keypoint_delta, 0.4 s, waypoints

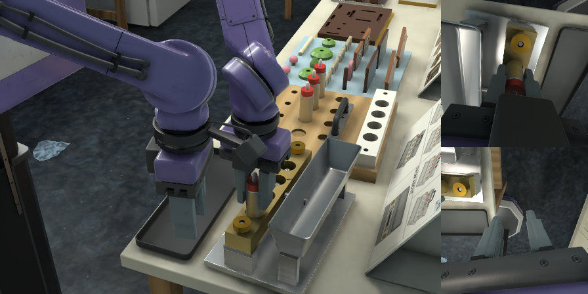R -55 527 604, 0 100 1, -22 1 -98, 37. L 36 603 738, 0 100 0, -89 0 46, 27. Base. Camera 724, -2 57 82, 100 3 0

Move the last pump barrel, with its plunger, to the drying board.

R500500500 L501459502524500486476500512 B500500500
